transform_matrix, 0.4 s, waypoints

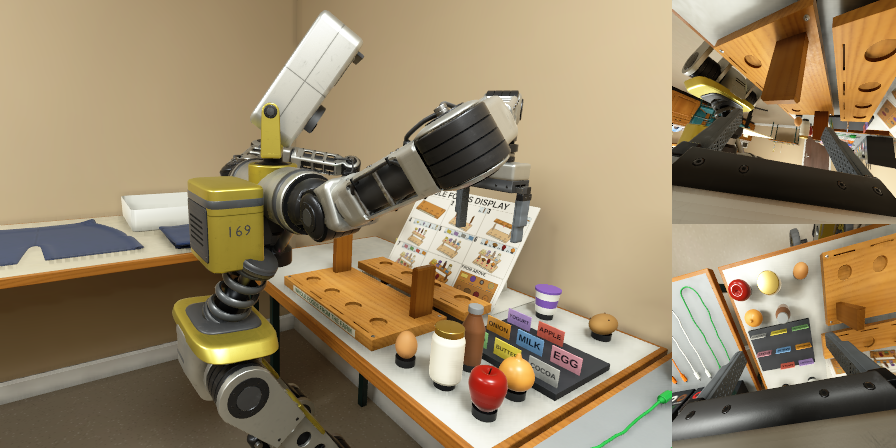R 303 -354 284, 0 0 -100, 0 100 0, 110. L 357 168 184, -44 -61 -66, 82 -58 -1, 110. Base. Camera -331 -823 462, 53 81 -24, 84 -54 3
right matrix: -1.000 0.000 0.000 0.303 0.000 1.000 -0.001 -0.354 0.000 -0.001 -1.000 0.284; gripper: 0.110
left matrix: 0.372 0.818 -0.439 0.357 0.541 -0.575 -0.613 0.168 -0.754 -0.009 -0.657 0.184; gripper: 0.110
base: 0.000 0.000 0.000

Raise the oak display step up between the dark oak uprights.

right matrix: -1.000 0.000 0.000 0.303 0.000 1.000 0.000 -0.354 0.000 0.000 -1.000 0.284
left matrix: 0.659 0.497 -0.565 0.371 0.381 -0.868 -0.320 0.137 -0.649 -0.004 -0.761 0.208
